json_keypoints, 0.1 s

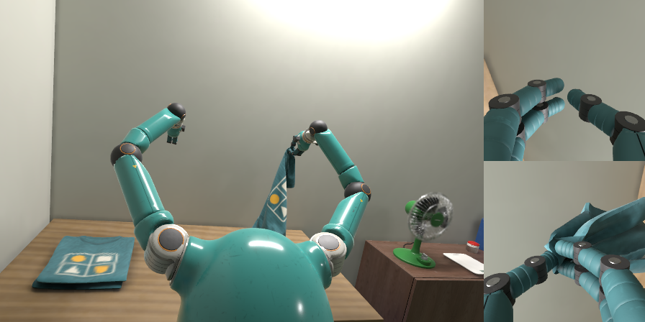R 675 -313 487, 85 5 -53, -53 -2 -85, 0, tips 0 -14 144, 12 -1 145, -12 -1 145. L 731 236 476, 85 -1 -53, 52 -18 83, 3, tips 0 12 145, 12 -9 147, -12 -7 148. Base. Camera -677 250 669, 96 -23 -18, -21 -97 14
{"right": {"points": [573.9, -319.0, 551.0, 680.7, -313.1, 495.8, 670.1, -313.5, 478.8], "thumb": [0.0, -14.3, 143.9], "index": [11.5, -1.0, 145.0], "middle": [-11.5, -0.7, 144.6]}, "left": {"points": [630.0, 237.3, 540.4, 737.3, 233.7, 485.7, 725.5, 237.8, 466.9], "thumb": [0.0, 11.9, 144.7], "index": [11.5, -8.6, 147.2], "middle": [-11.5, -6.9, 147.5]}, "base": [0.0, 0.0, 0.000]}

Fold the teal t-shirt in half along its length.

{"right": {"points": [589.9, -319.9, 552.4, 698.4, -315.8, 500.2, 688.2, -316.1, 482.9], "thumb": [0.0, 3.7, 135.2], "index": [11.5, -15.1, 137.2], "middle": [-11.5, -12.5, 138.1]}, "left": {"points": [632.1, 245.6, 544.3, 740.2, 242.9, 491.1, 729.8, 245.7, 473.9], "thumb": [0.0, 9.9, 145.7], "index": [11.5, -5.7, 147.3], "middle": [-11.5, -6.0, 147.6]}, "base": [0.0, 0.1, 0.000]}
